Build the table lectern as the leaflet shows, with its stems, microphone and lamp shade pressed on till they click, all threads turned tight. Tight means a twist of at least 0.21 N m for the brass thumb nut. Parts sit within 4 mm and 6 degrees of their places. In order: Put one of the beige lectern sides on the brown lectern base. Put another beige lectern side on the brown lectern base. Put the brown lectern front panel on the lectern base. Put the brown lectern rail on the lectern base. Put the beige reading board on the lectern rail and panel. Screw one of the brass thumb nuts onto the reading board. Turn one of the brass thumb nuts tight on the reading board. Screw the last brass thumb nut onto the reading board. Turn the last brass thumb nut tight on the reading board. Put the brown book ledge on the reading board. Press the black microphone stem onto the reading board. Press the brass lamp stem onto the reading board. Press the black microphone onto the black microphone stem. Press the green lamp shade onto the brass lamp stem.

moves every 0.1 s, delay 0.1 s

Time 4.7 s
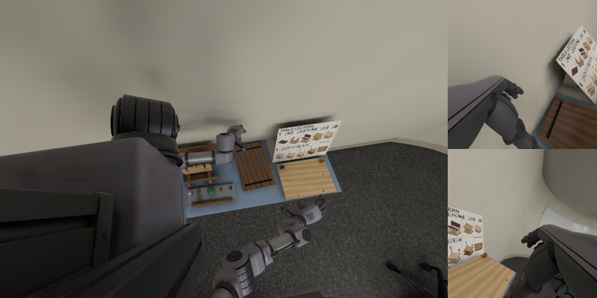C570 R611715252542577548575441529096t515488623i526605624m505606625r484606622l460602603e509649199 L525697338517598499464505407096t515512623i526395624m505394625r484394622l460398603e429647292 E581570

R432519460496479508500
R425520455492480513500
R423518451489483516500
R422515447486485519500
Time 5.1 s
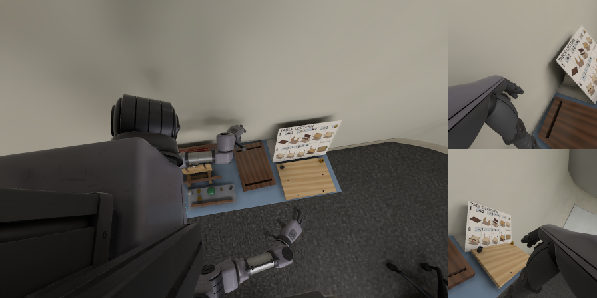C570 R580723233515587547572458556096t515488623i526605624m505606625r484606622l460602603e486655187 L525698338517598498464505407096t515512623i526395624m505394625r484394622l460398603e429648293 E581570

R422511444483488521500
R429505444482492521500
R433500444481495521500
R439495447481498519500
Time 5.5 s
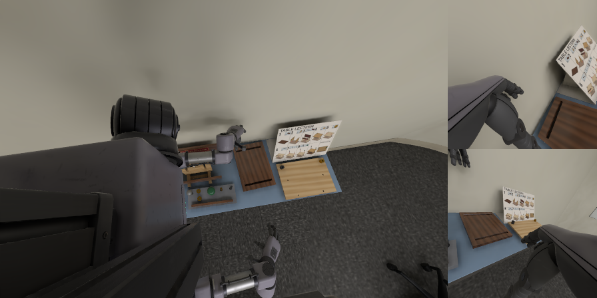C570 R548726208482596523570497571096t515488623i526605624m505606625r484606622l460602603e465653176 L525698338517598498464505407096t515512623i526395624m505394625r484394622l460398603e429647293 E581570

R447490452482500517500
R456488459484501514500
R465487466486502511500
R473489474489502509500
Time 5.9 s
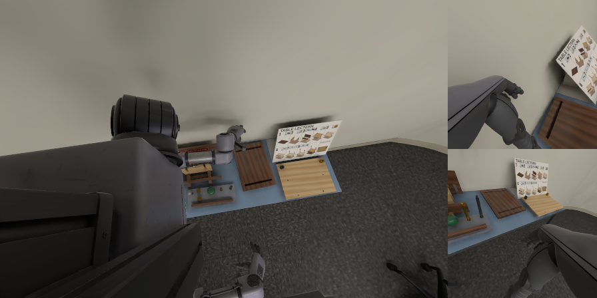C570 R527721189463593500569528566096t515488623i526605624m505606625r484606622l460602603e452649169 L525698338517598499464505407096t515512623i526395624m505394625r484394622l460398603e429648292 E581570

R481491481492501506500
R490495489495500504500
R496498496498500502500
hold
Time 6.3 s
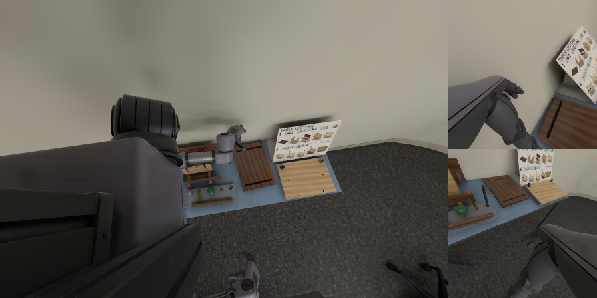C570 R521718183457590493568537563096t515488623i526605624m505606625r484606622l460602603e449648167 L525698338517598499464505407096t515512623i526395624m505394625r484394622l460398603e429648292 E581570

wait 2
E499500
E487500
E464499
E432497
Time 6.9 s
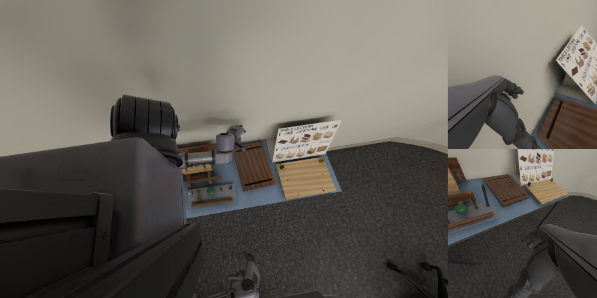C570 R522718183457590493568538563096t515488623i526605624m505606625r484606622l460602603e450648167 L525698338517598499465505407096t515512623i526395624m505394625r484394622l460398603e429648292 E580570

E400496
E373495
E353494
E344494
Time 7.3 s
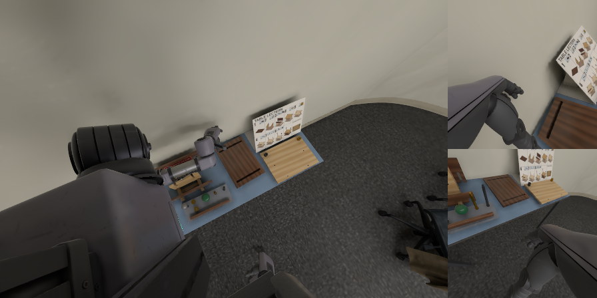C570 R534715186461590481546538580096t515488623i526605624m505606625r484606622l460602603e470644149 L491694335517598504494505400096t515512623i526395624m505394625r484394622l460398603e413644263 E555569

E343494
E353495
E372495
E399496
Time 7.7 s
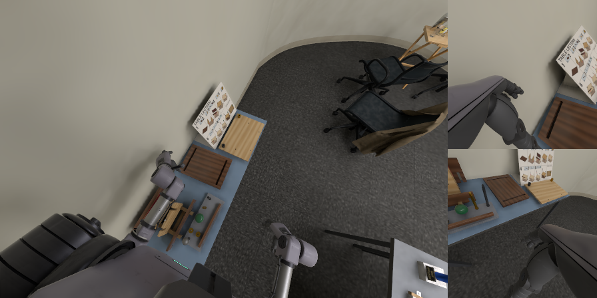C568 R557717218480590461488538592096t515488623i526605624m505606625r484606622l460602603e528647150 L432697310511598513556505417096t515512623i526395624m505394625r484394622l460398603e414646206 E521568

E432497
hold
hold
hold
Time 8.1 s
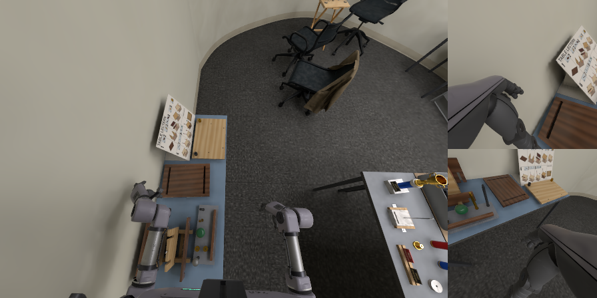C567 R559716244498590456451538579096t515488623i526605624m505606625r484606622l460602603e561645170 L408695277505598517585505447096t515512623i526395624m505394625r484394622l460398603e433645174 E501567

hold
hold
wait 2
R505491509503502497500 L502497495494505500500t500497501i500503501m500503500r500504500l501502501
R511481518506503495500 L503494489488511500500t500494501i499507501m500507500r501507500l501505503
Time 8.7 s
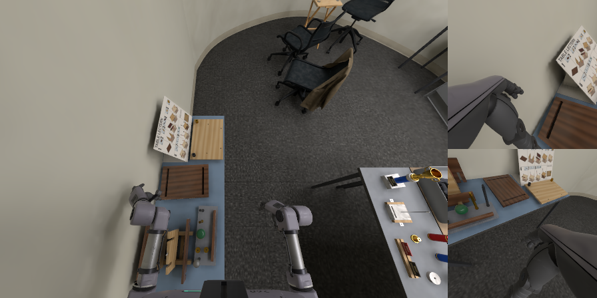C566 R558716246500590456449538577096t515488623i526605624m505606625r484606622l460602603e563645172 L406695274504598517586505450096t515512623i526395624m505394625r484394622l460398603e435645172 E500567

R515472527508504493500 L504494484484517499500t500490501i499510501m500510500r501510500l502507504
R518466532509505492500 L506497481481521499500t500489501i499510500m500511500r501510500l501506503
R520462536511506491500 L507498479480524498500t500489500i499510500m500511500r501511500l501507503
R523459539513507491500 L508500477479526497500t500489500i499510500m500511500r501511500l502507503
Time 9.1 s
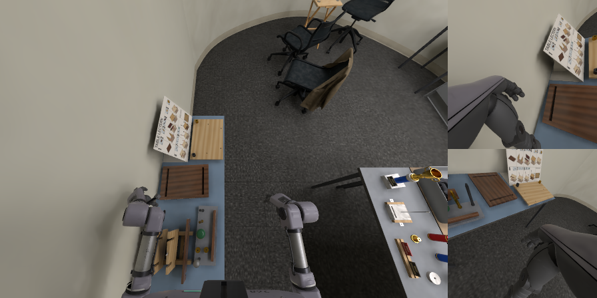C566 R566703258507594468459532585096t515488623i526605624m505606625r484606622l460602603e566647175 L409694266506599490570489429080t515501625i525407626m505405625r485405622l462406607e429644171 E500567

R523459539514507491500 L507502476480527496500t500489500i499511500m500511500r501511500l502509502
R524459539514507491500 L509505476481528494500t500489500i499510500m500511500r501511500l502510501
R523459539515507492500 L509506475482530493500t500489500i499510500m500511500r501511500l502510500
R524458540516506493500 L509508474484530492500t500490500i499510500m500510500r501510500l502510500
